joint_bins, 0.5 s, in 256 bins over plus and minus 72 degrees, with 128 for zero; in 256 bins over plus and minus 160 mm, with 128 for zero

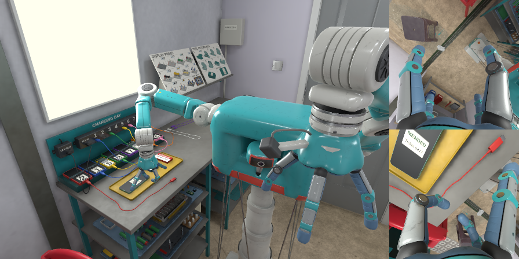R joints 12 101 -26 134 -92 72 139, 284 -418 101, -1 0 -100, 9 100 0, 25, tips 0 -19 111, 96 0 109, 0 19 111, -96 0 108. L joints 127 36 -104 32 -52 113 -68, 546 219 484, 0 0 -100, 0 -100 0, 126, tips 0 73 123, 73 0 123, 0 -73 123, -73 0 123. Torso joints 515. Base. Camera 880 226 741, -75 -51 -42, -55 83 -2

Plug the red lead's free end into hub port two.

131 123 127 126 127 133 128 51 128 128 128 128 128 128 128 128 128 128 128 128 126 123 127 117 127 131 123 255 128 128 128 128 128 128 128 128 128 128 128 128 128 41 128 128
